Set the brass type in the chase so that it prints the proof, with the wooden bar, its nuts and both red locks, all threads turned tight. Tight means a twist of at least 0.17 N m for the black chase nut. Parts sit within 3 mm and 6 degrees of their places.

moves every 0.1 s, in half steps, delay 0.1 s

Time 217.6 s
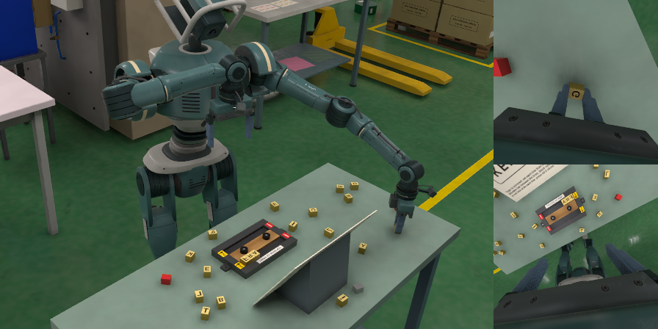C532 R502708608500600500414500449110e435664578 L643793632500600500488500401025e591714680

L488446495500506500500
L472440490500516500500
L442460480500534500500
L411484468500550500500e512480528
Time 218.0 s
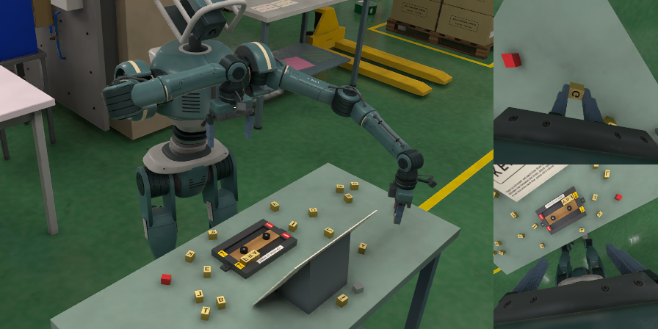C532 R502708608500600500414500449110e435664578 L639782630501600500479500402025e596707688

L390496460500560500500e507486515
L379498457501566502500e502492499
L375498454501568502500e497496489
L375498454501568502500e493500477
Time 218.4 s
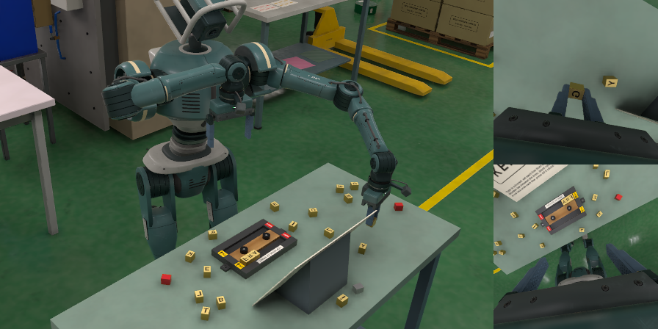C532 R501708608500600500414500449110e435665578 L614781621500600500437500423025e597704692

L376500456500570500500e490502467
L375500454500570500500e485502458
L377500453500568500500e480504448
L377500453501568502500e475502439
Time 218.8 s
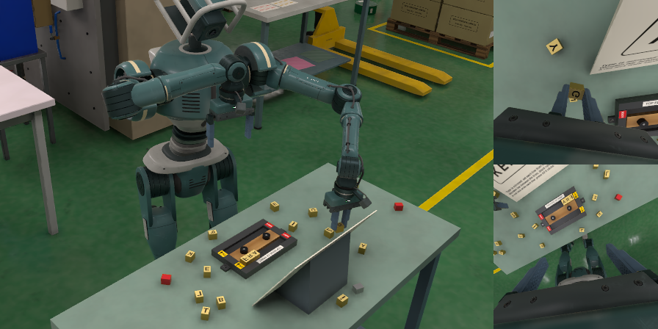C532 R502707608500600499414499449110e435664578 L587781611500600500406500466025e595705685

L378500455501568502500
L375498454498568501500
L376498456498568501500
L379500457500568500500
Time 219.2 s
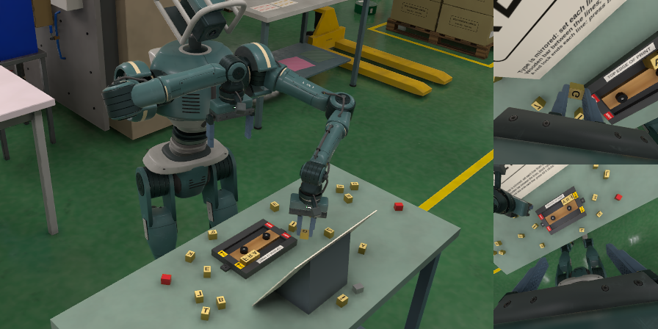C532 R502708608500600500414499449110e435665578 L559781601500600500402500518025e588706670

L385500457500564500500e441504428
L396500460498558501500e441498434
L420504470498546501500
L446510481498530501500
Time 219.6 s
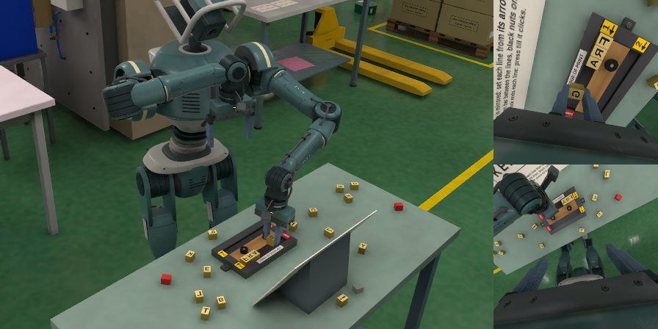C532 R501708608500600499414499449110e435664578 L535782592500600500421500561025e576707655

L474520491500514500500
L491524497
L498518499
L500508500
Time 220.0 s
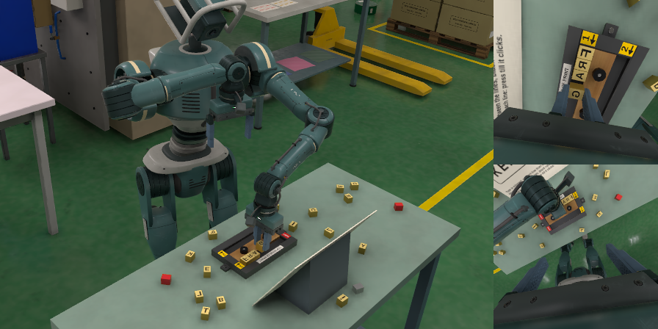C532 R502708608500600500414499449110e435664578 L530786590500600500427500569025e570710650

hold
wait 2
L500500500
L502502499500502500500
L502506499
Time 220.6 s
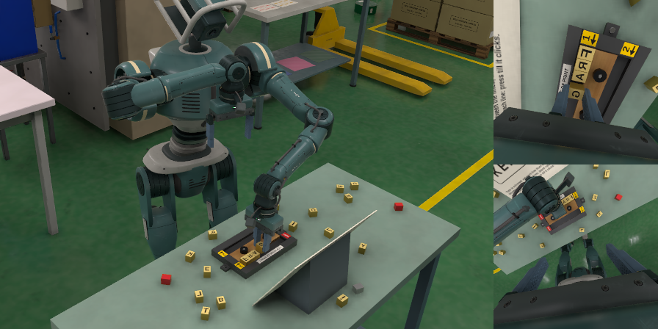C532 R502708608500600500414500449110e435664578 L530787590500600500427500568025e570710650

L500508500
L498508499
L496508499
L496508499
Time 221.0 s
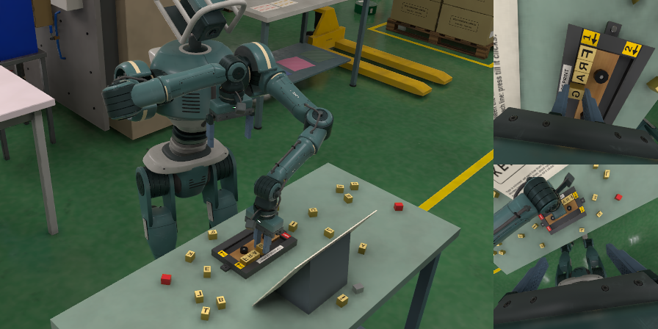C532 R502708608500600500414500449110e435664578 L530788590500600500428500569025e569711650

L498510499
L497508497
L499506496
L499504498
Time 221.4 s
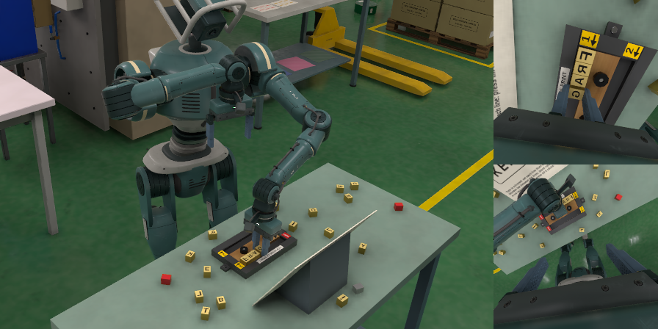C532 R501708608500600499414500449110e435664578 L529790590500600500428500569025e568713650

hold
hold
hold
L502502499500500500510
L502502499500500500503
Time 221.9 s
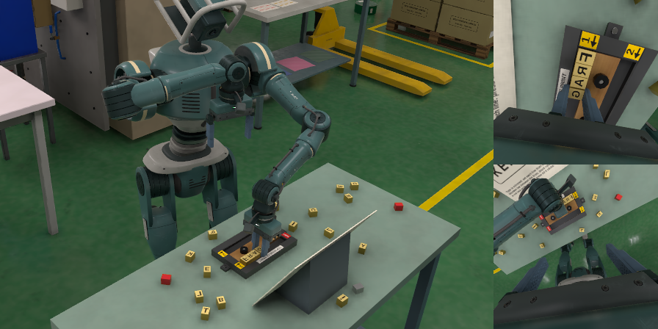C532 R501708608500600500414500449110e435664578 L529791589500600500428500569025e568713650

L502492499500500500514
L500478500
L504470507500508500500
L513472521500520500500
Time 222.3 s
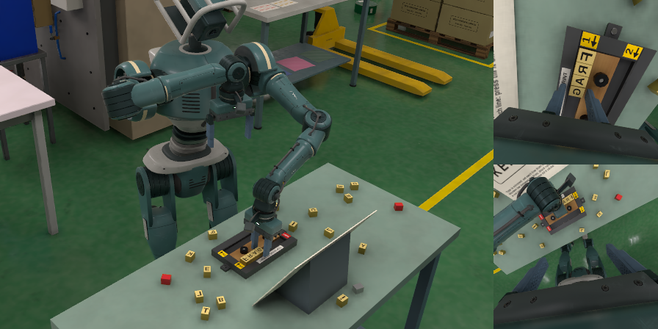C532 R502708608500600500414500449110e435664578 L529789589500600500428500569040e568712650

L529482539500538500500e539478526
L544494558500560500500e553480543
L555502571500574500500e562484561
L559502578498580501500e562482569
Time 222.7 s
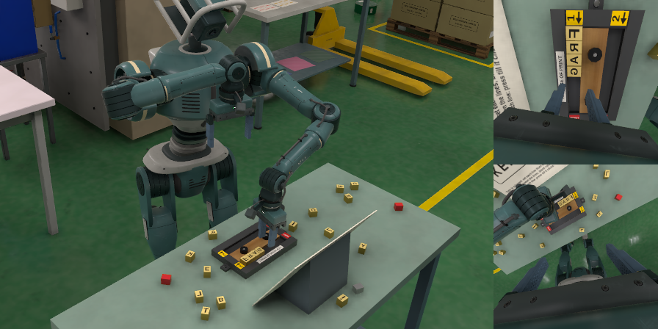C532 R501708608500600500414500449110e435664578 L535785598500600500451500587039e577708656

L560502582500584500500
L560502582500584500500
L555502573500578500500
L546502563500568500500
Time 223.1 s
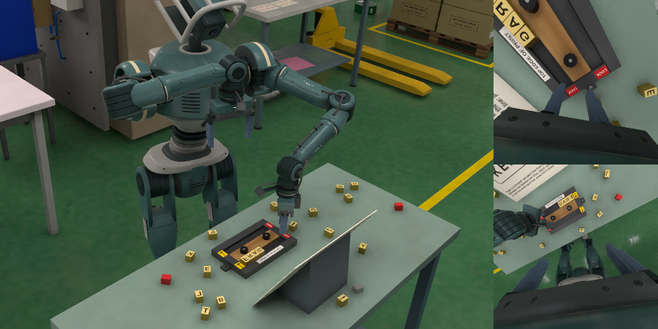C532 R501708608500600500414500449110e435664578 L549785615500600499511501599039e590704673

L535502548500550500500
L524500530500532500500
L513500517502518499500
L506500507502508499500
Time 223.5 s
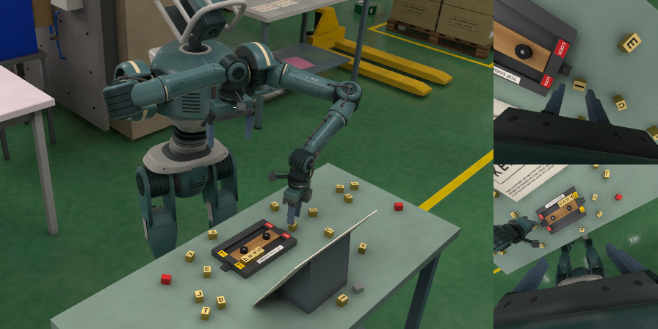C532 R502708608500600500414500449110e435664578 L557785626500600499549501587039e596702685

L501500502500504500500
Le499494496
hold
hold
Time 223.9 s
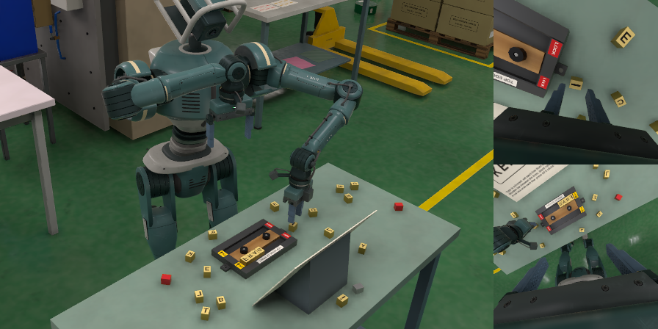C532 R502708608500600499414500449110e435664578 L557785627500600500553500585039e596701685

hold
L500518500500498500500
L500534500
L498538499
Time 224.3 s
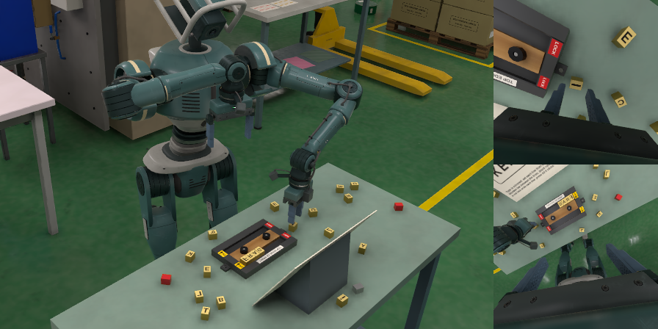C532 R501708608500600499414500449110e435664578 L557787627500600500552500585039e596701685

L499532498500500500477
L500520500
hold
hold
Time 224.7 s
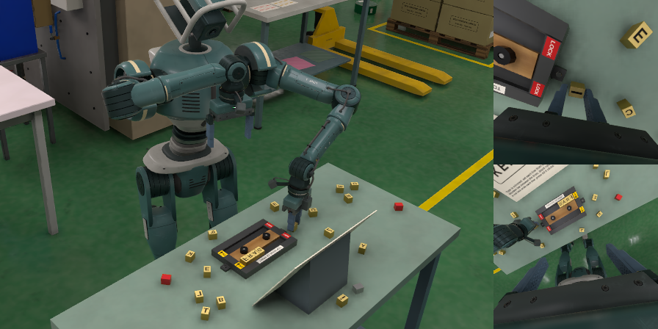C532 R502708608500600500414500449110e435664578 L557794627500600500552500585028e595705683

hold
hold
L500496500
L500484500
L499466498500498500500
